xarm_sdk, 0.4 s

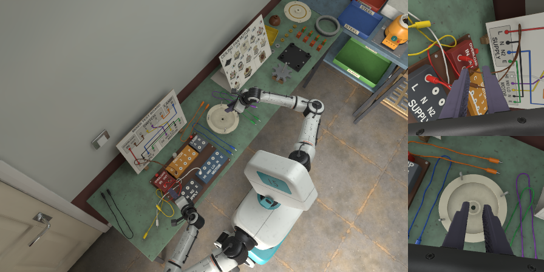R 521 -378 170, 41 11 -91, 26 -97 0, 23. L 446 185 162, 75 -20 -63, 63 -10 77, 23. Base. Camera 138 430 1825, 21 -33 -92, -77 -63 5
right.set_servo_cartesian([520.6, -378.1, 170.2, -180.0, -24.9, 14.8])
right.set_gripper_position(156)
left.set_servo_cartesian([445.9, 185.5, 161.6, 129.2, 2.8, 77.5])
left.set_gripper_position(153)
base.move(0.0, 0.0, 0.0)

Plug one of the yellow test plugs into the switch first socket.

right.set_servo_cartesian([521.2, -378.3, 170.0, -180.0, -25.0, 14.8])
left.set_servo_cartesian([442.8, 201.6, 161.1, 128.9, 13.4, 84.1])
